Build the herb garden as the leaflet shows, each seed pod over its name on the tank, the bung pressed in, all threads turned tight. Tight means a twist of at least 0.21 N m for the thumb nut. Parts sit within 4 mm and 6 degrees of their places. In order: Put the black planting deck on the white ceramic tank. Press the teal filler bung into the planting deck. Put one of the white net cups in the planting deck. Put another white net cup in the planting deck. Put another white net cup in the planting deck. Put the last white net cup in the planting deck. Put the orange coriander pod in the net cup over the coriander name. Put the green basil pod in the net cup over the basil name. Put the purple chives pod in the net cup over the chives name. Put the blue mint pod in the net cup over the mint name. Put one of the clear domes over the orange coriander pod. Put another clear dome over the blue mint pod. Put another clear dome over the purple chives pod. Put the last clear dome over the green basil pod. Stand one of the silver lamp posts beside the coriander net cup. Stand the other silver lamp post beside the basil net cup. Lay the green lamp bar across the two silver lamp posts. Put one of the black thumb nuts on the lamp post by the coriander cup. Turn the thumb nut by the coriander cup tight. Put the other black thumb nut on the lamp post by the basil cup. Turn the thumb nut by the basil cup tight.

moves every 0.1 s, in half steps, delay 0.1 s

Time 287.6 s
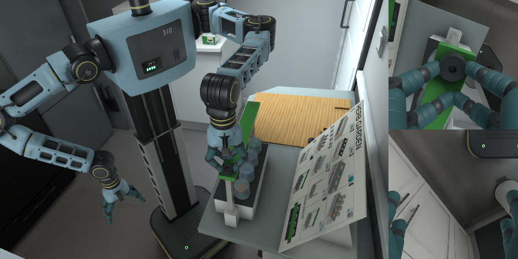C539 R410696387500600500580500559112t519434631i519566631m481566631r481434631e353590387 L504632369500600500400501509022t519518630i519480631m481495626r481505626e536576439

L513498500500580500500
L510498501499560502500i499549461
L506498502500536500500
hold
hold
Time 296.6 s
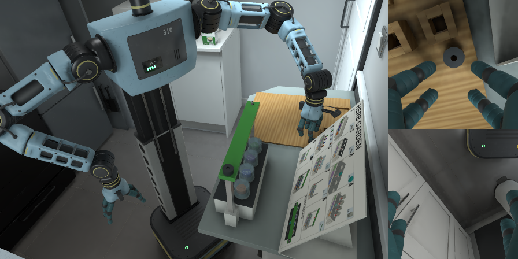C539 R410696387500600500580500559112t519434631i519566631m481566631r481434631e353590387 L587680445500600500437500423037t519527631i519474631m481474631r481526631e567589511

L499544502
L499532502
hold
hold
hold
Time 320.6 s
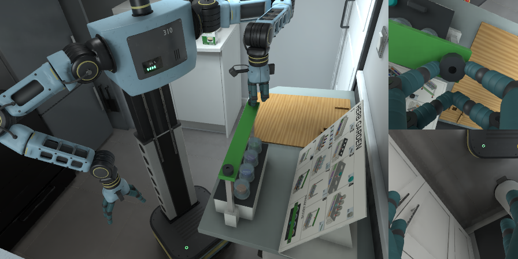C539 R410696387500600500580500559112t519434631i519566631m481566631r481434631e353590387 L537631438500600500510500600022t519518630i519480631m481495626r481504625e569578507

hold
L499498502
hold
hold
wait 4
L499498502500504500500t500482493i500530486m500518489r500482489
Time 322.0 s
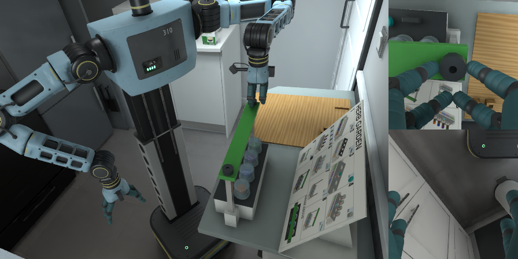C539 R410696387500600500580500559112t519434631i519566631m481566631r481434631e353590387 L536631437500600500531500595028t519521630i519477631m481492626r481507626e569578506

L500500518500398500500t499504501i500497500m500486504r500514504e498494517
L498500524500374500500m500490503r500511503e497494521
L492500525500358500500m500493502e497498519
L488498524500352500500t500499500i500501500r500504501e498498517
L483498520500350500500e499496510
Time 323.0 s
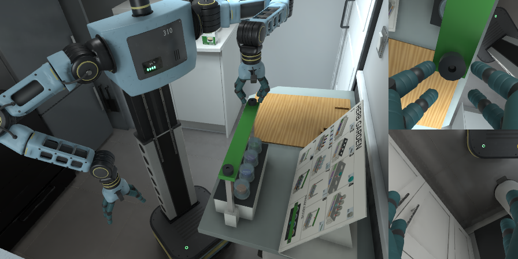C539 R410696387500600500580500559112t519434631i519566631m481566631r481434631e353590387 L532631443500600500400500498037t518526631i519473631m481474631r481526631e569577510

L478498492500350500500
L482500487500350500500e504498471
L485500484500350500500
L489500482498350499500
L494500479498350499500
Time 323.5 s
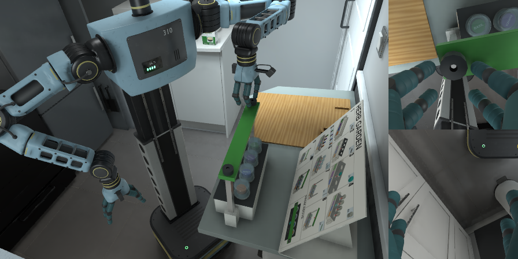C539 R410696387500600500580500559112t519434631i519566631m481566631r481434631e353590387 L528631441500600500447500415037t518526631i519473631m481474631r481526631e570578505

L500500479500350500500
L504498480500350500500
L508498481500350500500e500496482
L513498485498352499500
L516500487498352499500
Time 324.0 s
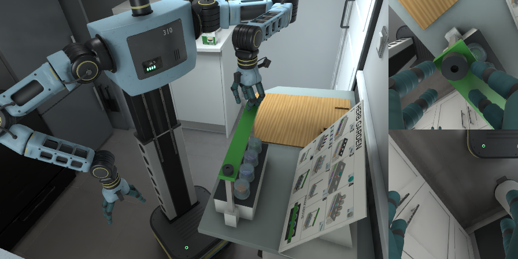C539 R410696387500600500580500559112t519434631i519566631m481566631r481434631e353590387 L528631436500600500561500421037t518526631i519473631m481473631r481526631e570579500

L519500493500352500500
L522500495500350500500
L524498502500350500500
L523498507498354499500e500496518
L519498508498372499500e500496518
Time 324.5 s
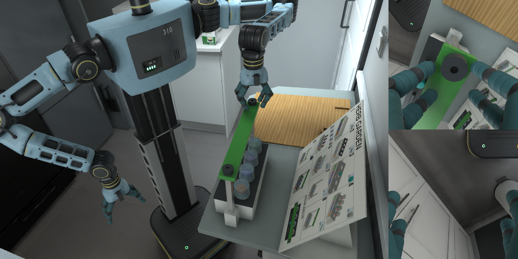C539 R410696387500600500580500559112t519434631i519566631m481566631r481434631e353590387 L532631434500600500600500507037t518526631i519473631m481473631r481526631e570579500

L513500509500398500500t500494500i500505500m500506500r500495500e500494513
L509500508500434500500t500489500i500512500m500511500r500489500
L505500507500464500500t500496500i500503500m500503500r500497500
L502500504500484500500t500491497i500515496m500514496r500486496
Lt500479490i500533483m500531484r500469484
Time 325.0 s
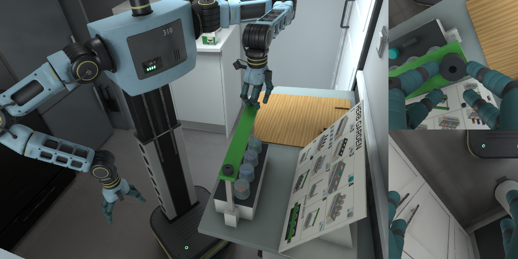C539 R410696387500600500580500559112t519434631i519566631m481566631r481434631e353590387 L535631435500600500572500570027t518521631i519478631m481480631r481520631e570578503

Lt500468481i500547467m500544468r500456468
L497498503500506500500t500468481i500547465r500465472
L494498500500532500500t500466480i500549463m500532474r500468474
L490498497500564500500r500469475
L484498494500602500500
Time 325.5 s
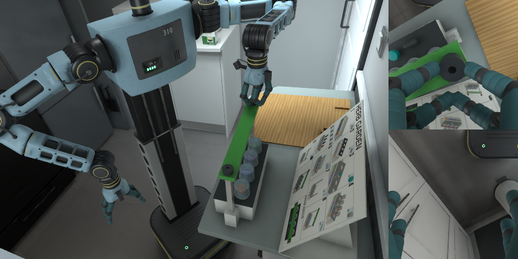C539 R410696387500600500580500559112t519434631i519566631m481566631r481434631e353590387 L535631435500600500577500564022t518518630i519480631m481495625r481505625e570578503

L480498496500628500500
L477498499500642500500
L476498503500648500500e500496484
L477498509500650500500e501492490
L477498514500650500500
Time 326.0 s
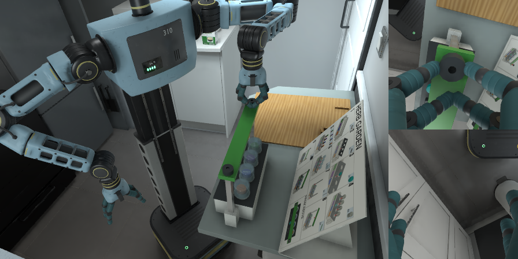C539 R410696387500600500580500559112t519434631i519566631m481566631r481434631e353590387 L531631434500600500597500475022t518518630i519480631m481496625r481505625e570579500

L482498518500650500500
L485498521500650500500
L489498525500650500500
L495498527500650500500
L499498528500650500500
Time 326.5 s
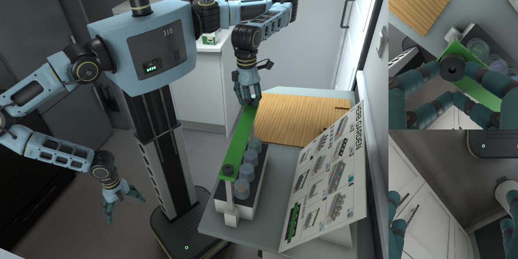C539 R410696387500600500580500559112t519434631i519566631m481566631r481434631e353590386 L527631437500600500521500402022t518518630i519480631m481496625r481505625e570578500

L505498528500648500500e500496531
L509498526500648500500e498494530
L514498523499648502500e497490531
L517498520500650500500
L521498515500650500500
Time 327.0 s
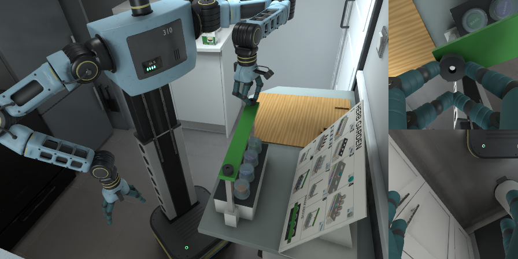C539 R410696387500600500580500559112t519434631i519566631m481566631r481434631e353590387 L528631441500600500430500429022t518518630i519480631m481496625r481505625e569578506

L523498510500650500500
L525498505499650502500t500467481i500549461
L524498500499650502500
L522498495499650502500e499496507
L519498490500650500500e501496496
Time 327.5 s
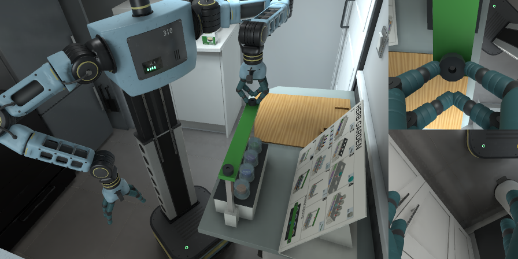C539 R410696387500600500580500559112t519434631i519566631m481566631r481434631e353590386 L534631443500600500408500540022t519518630i519480631m481496625r481505625e569578510

L515498486500650500500e502496489
L510498482500650500500e505498485
L506498481500646500500
L502498483500628500500
L499498486500602500500
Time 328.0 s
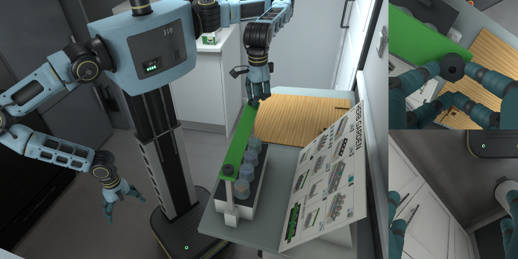C539 R410696387500600500580500559112t519434631i519566631m481566631r481434631e353590387 L536631439500600500483500599022t519518630i519480631m481496625r481505625e569577508

L497498492500564500500
hold
L499498502
hold
hold
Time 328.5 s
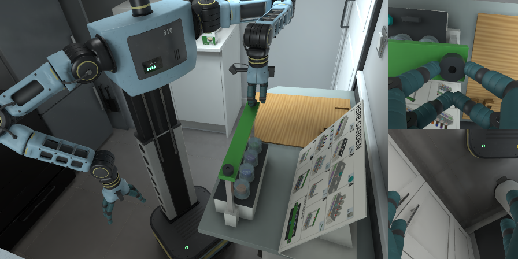C539 R410696387500600500580500559112t519434631i519566631m481566631r481434631e353590387 L536631437500600500530500596022t519518630i519480631m481496625r481505625e569578506

L499498502500504500500t500474488i500541475m500525482r500475482
L499498502500506500500t500491497i500516494m500509495r500491495
Lt500501500i500499500m500499500r500501500
L500500503500498500500t500503500i500497500m500497500r500503500
L501500508500470500500t500504500i500495500m500496500r500504500
L500500513500438500500t500507500i500494500m500487503r500513503
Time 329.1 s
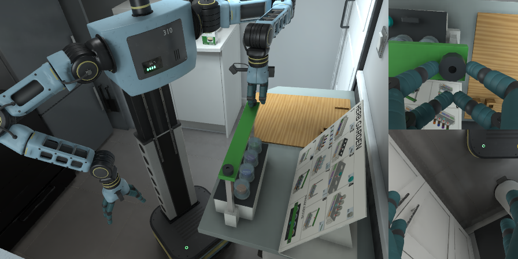C539 R410696387500600500580500559112t519434631i519566631m481566631r481434631e353590387 L536631437500600500530500595028t519521630i519477631m481493626r481508626e569578506

L499498520500400500500m500485504r500515504
L496498523500376500500t500503501i500499500m500486504r500514504
L493500523500360500500m500490503r500509503e499496520
L489500522500356500500r500506502e498496517
L486500519500354500500e500492513
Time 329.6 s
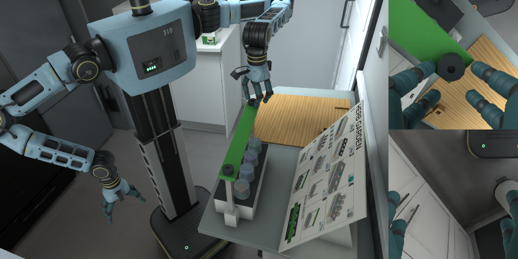C539 R410696387500600500580500559112t519434631i519566631m481566631r481434631e353590387 L536631441500600500454500589037t519527631i519473631m481476631r481524630e569578509

L480498517500352500500m500498500
L478498513500352500500
L475498508500352500500
L477500502500354500500
L477500496500352500500
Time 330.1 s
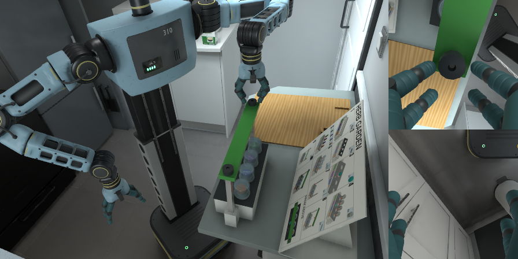C539 R410696387500600500580500559112t519434631i519566631m481566631r481434631e353590387 L532631443500600500400500501037t519526631i519473631m481474631r481526631e569577510

L478500492500352500500
L481500489500352500500e505496475
L483498486498354499500
L489498482498354499500
L493498481500354500500
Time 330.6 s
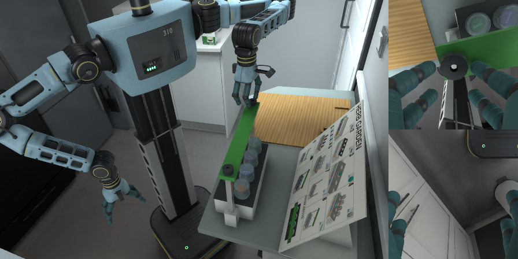C539 R410696387500600500580500559112t519434631i519566631m481566631r481434631e353590387 L528631441500600500452500412037t519526631i519473631m481474631r481526631e569578505

L499500480500352500500
L503500479500352500500
L507500480500352500500
L512500484500352500500e501500490
L516500487500354500500e500498494
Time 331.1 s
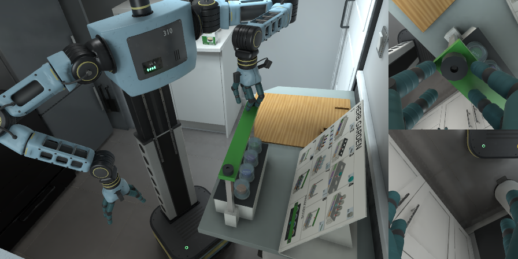C539 R410696387500600500580500559112t519434631i519566631m481566631r481434631e353590386 L528631436500600500555500417037t519526631i519473631m481474631r481526631e570579500

L518498492498354499500e500494500
L520498496498358499500e500496506
L520498499500374500500
L517500502500400500500t500494500i500506500m500506500r500494500
L510500503500434500500t500496499i500505499m500505499r500495499
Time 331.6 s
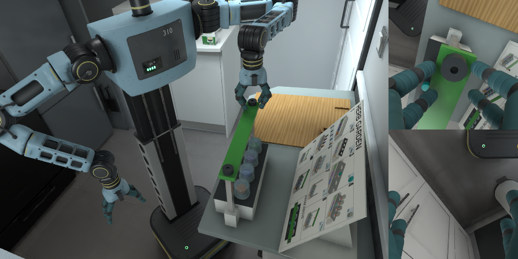C539 R410696387500600500580500559112t519434631i519566631m481566631r481434631e353590387 L532631434500600500600500503036t519526631i519474631m481474631r481526631e570578500

L505500504500464500500t500485495i500522492m500523492r500477492
Lt500495500i500504500m500504500r500495500
Lt500502501i500497501m500502501r500498501
L499498502t500498500i500504500m500498502r500501502
L499498502500504500500t500484493i500526489m500521490r500479490
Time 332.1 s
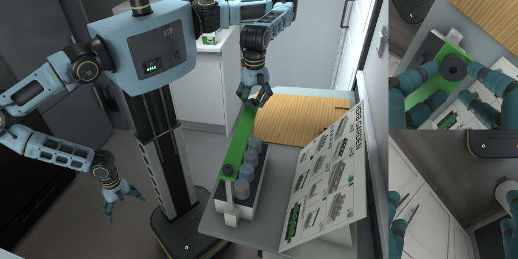C539 R410696387500600500580500559112t519434631i519566631m481566631r481434631e353590387 L533631434500600500597500525027t519521631i519478631m481484630r481515630e570578501

L494500500500530500500t500471485i500543474m500538474r500462474
L490500502500560500500t500467480i500547465m500540467r500461467
L483498504498598499500t500468481m500532473r500468472
L479498506498622499500t500467481i500548463m500533472r500467471
L478498510500636500500t500468482r500467472e499498492
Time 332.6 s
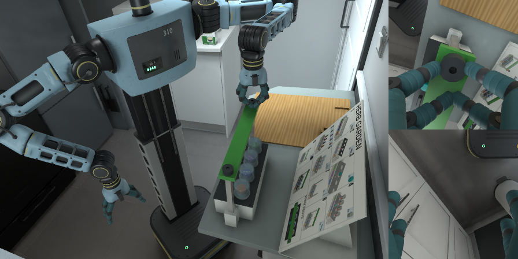C539 R410696387500600500580500559112t519434631i519566631m481566631r481434631e353590387 L532631434500600500600500496022t519518629i519481630m481495625r481504626e570579500

L480498514500642500500e500494497
L483498517500644500500e500496503
L486498522500644500500e499498507
L490498523500644500500e500500513
L495498525500644500500e501494520
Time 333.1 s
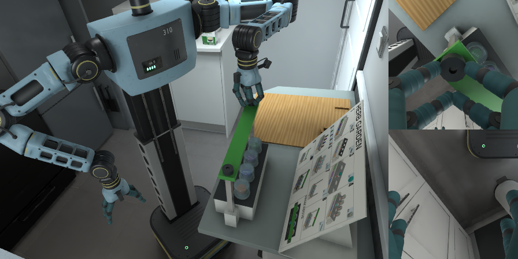C539 R410696387500600500580500559112t519434631i519566631m481566631r481434631e353590387 L528631436500600500549500413022t519518629i519481630m481495625r481504626e570578500

L499500526498644499500
L505500525498644499500
L509498523500644500500
L513498522500644500500
L516498519500642500500
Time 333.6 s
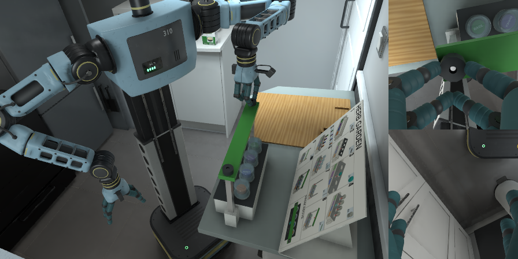C539 R410696387500600500580500559112t519434631i519566631m481566631r481434631e353590386 L528631441500600500439500421022t519518629i519481630m481495625r481504626e570578505

L518500516499638502500
L519500511500626500500
L516500509500608500500e498490517
L512498505500580500500e499490510
L507498504499554502500e498492506
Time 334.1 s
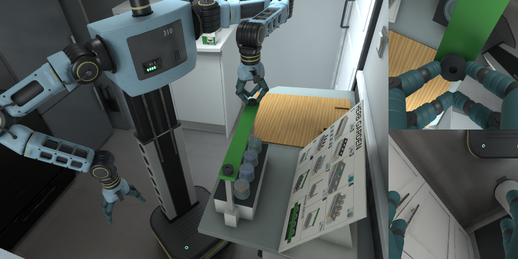C539 R410696387500600500580500559112t519434631i519566631m481566631r481434631e353590386 L532632443501600500400501501022t519518629i519481630m481495625r481504626e569578510

L505498504499528502500e499500507
hold
L499498504500504500500
L499498504
hold
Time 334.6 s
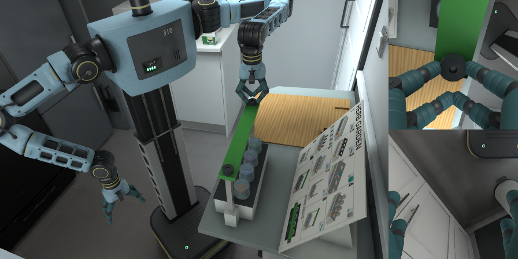C539 R410696387500600500580500559112t519434631i519566631m481566631r481434631e353590387 L533632443500600500402500519022t519518629i519481630m481495625r481504626e569577511

hold
L503498503499520502500
L506498502499544502500
L510498501500572500500
L513498498500588500500
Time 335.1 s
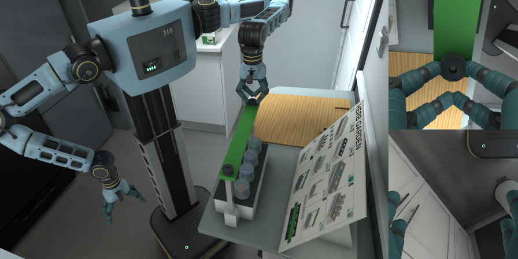C539 R410696387500600500580500559112t519434631i519566631m481566631r481434631e353590387 L533632443500600500406500534022t519518629i519481630m481495625r481504626e569577511

L511498496502580501500
L507498498502562501500
L504498501500536500500t499468483i501548462
hold
hold
